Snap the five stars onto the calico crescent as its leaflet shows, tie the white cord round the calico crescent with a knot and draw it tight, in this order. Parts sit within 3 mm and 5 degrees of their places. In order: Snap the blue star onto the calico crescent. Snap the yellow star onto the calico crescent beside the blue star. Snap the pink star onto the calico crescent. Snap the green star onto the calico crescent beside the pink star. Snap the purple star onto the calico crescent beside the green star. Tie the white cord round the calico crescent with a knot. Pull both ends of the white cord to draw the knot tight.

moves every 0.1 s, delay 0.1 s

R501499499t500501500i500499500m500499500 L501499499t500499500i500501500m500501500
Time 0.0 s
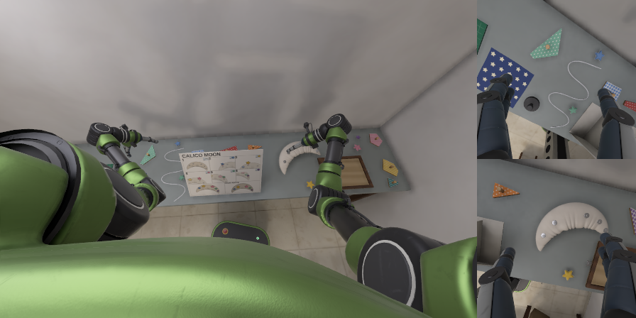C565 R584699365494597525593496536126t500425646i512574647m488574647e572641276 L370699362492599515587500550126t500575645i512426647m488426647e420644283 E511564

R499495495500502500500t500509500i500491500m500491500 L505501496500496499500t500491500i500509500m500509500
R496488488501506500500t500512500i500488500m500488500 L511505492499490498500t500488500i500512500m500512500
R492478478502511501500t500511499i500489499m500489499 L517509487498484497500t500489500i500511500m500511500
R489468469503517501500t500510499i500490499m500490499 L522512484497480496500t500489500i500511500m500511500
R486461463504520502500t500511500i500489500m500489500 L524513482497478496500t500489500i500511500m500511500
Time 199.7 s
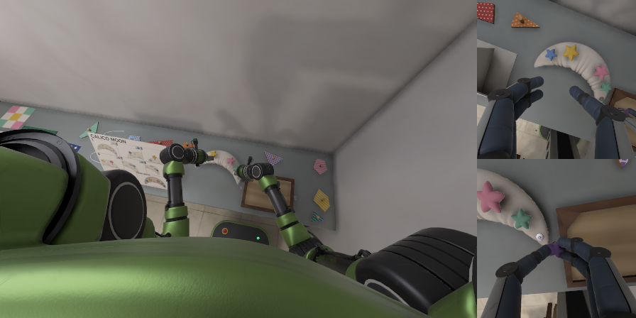C565 R506722329501599517598503479009t500484644i512511645m488510647e555653237 L453696343498594534600500507040t500529646i512472647m488472647e450652238 E511564

R480504491500491501500
hold
hold
hold
hold
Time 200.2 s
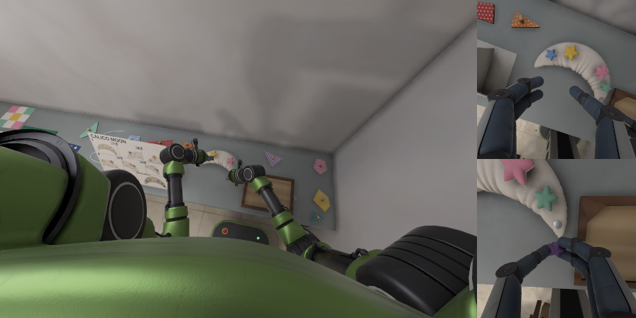C565 R497724325498598517600504492009t500484644i512511645m488510647e554653239 L453697343498594534600500507040t500529646i512472647m488472647e450652238 E511564

hold
R502504506501499500500
R503509514
R505514520502498500500
R505516522503498500500
R504516517
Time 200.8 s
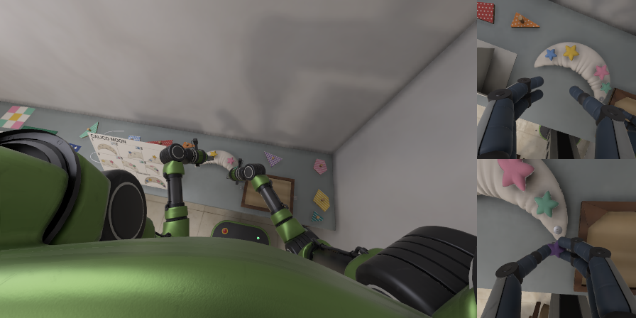C565 R498727329497598518600504493009t500484644i512511645m488510647e552653242 L453697343498594534600500507040t500529646i512472647m488472647e450652238 E511564

R503516510
R501514504
R501513500
R500512499
R500511499
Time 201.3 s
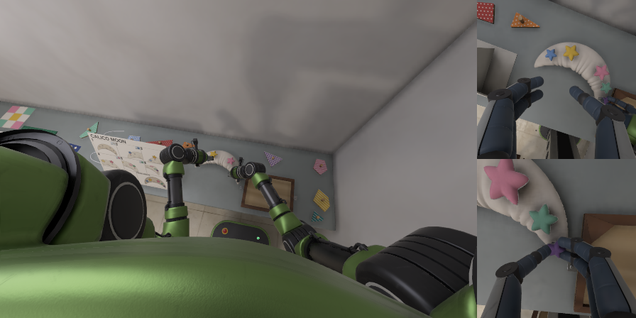C565 R499733334497598520600504495009t500484644i512511645m488510647e551652246 L453697343498594534600500507040t500529646i512472647m488472647e450652238 E511564

R501512499
R501515499
Rt500527485m500476488
hold
hold
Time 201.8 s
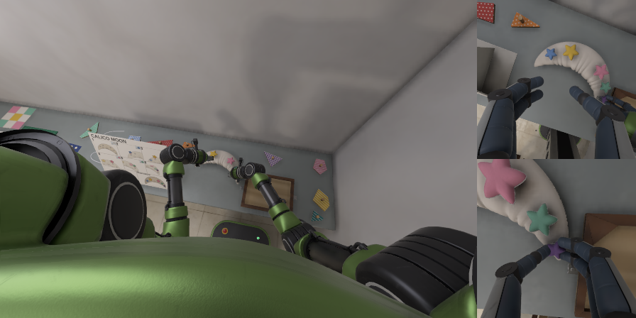C564 R498735335497598521600504495009t500484644i512510645m488510646e550652249 L453696344498594534600500507040t500529646i512472647m488472647e450652239 E511564

hold
R501509499t500526487i500481491m500479490
R501505499t500523490i500483493m500481492
R501501499t500521491i500485494m500483493
R500497499t500519492i500486494m500484493
R500493499t500518493i500487495m500485494
